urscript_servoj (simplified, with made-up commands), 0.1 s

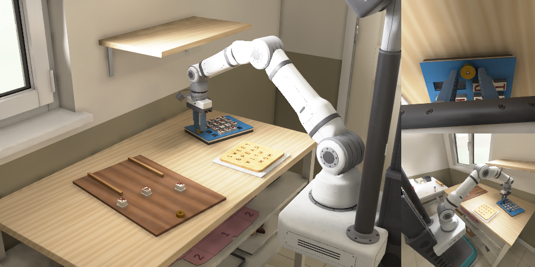R joints 15 47 72 -1 61 -85, 696 -173 50, -1 -2 -100, 95 -32 0, 33. Torso joints 405. Base. Camera -370 1370 834, 52 -76 -40, -82 -57 0
servoj([0.2589, 0.8200, 1.2588, -0.0238, 1.0654, -1.4904])
rq_move(179)
set_torso([0.405])
set_base([0.000, 0.000, 0.0000])

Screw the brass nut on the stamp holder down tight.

servoj([0.2606, 0.8181, 1.2627, -0.0180, 1.0602, -2.0186])
